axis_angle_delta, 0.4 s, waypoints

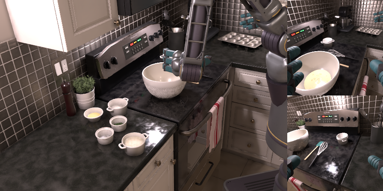R 720 -32 275, 24 93 -28, 94 -30 -17, 172, tips 0 -104 232, 37 162 209, 0 97 234, -37 162 209. L 290 529 299, 93 -27 -26, -29 -96 -4, 173, tips 0 104 232, 37 -97 235, 0 -97 235, -37 -97 235. Camera -1053 1001 921, 85 -15 -50, -21 -98 -6

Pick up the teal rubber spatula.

right position: 0.0 0.0 0.0; rotation: 0.72 -0.69 0.07 0.1; gripper: 14.5; thumb: 0.0 1.1 0.0; index: 0.0 0.2 -0.2; middle: 0.0 -1.9 0.0; ring: 0.0 0.2 -0.2
left position: 0.9 0.5 0.1; rotation: 0.49 0.20 -0.85 16.3; gripper: 14.6; thumb: 0.0 -1.2 0.0; index: 0.0 1.8 0.0; middle: 0.0 1.8 0.0; ring: 0.0 1.8 0.0
